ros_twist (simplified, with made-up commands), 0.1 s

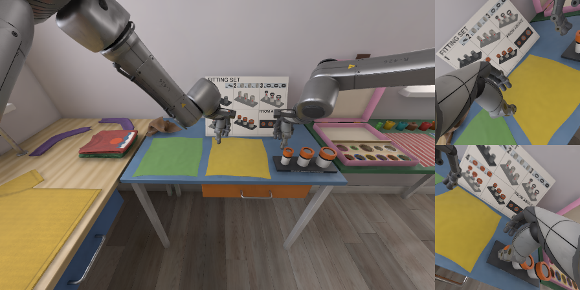R 623 -235 895, -1 0 -100, 100 -7 -1, 43, tips 14 21 134, 25 80 135, 7 81 135, -11 44 71. L 672 -19 880, -1 -1 -100, -93 37 1, 43, tips 14 -21 134, 25 -80 136, 7 -81 135, -11 -44 71. Base. Head 0 38. Camera 142 -2 1255, 79 0 -62, 0 -100 0

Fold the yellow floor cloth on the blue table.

right_twist: {linear: {x: 0.185, y: 0.048, z: -0.024}, angular: {x: 0.00, y: 0.00, z: 0.00}}
right_gripper: {position: 0.043}
right_thumb: {thumb_x: 0.000, thumb_y: 0.000, thumb_z: 0.000}
right_index: {index_x: 0.000, index_y: 0.000, index_z: 0.000}
right_middle: {middle_x: 0.000, middle_y: 0.000, middle_z: 0.000}
right_ring: {ring_x: 0.000, ring_y: 0.000, ring_z: 0.000}
left_twist: {linear: {x: 0.173, y: 0.046, z: -0.047}, angular: {x: -0.02, y: 0.04, z: 0.48}}
left_gripper: {position: 0.043}
left_thumb: {thumb_x: 0.000, thumb_y: 0.000, thumb_z: 0.000}
left_index: {index_x: 0.000, index_y: 0.000, index_z: 0.000}
left_middle: {middle_x: 0.000, middle_y: 0.000, middle_z: 0.000}
left_ring: {ring_x: 0.000, ring_y: 0.000, ring_z: 0.000}
cmd_vel: {linear: {x: 0.000, y: 0.000}, angular: {z: 0.00}}
head: {pan: 0.00, tilt: 0.00}
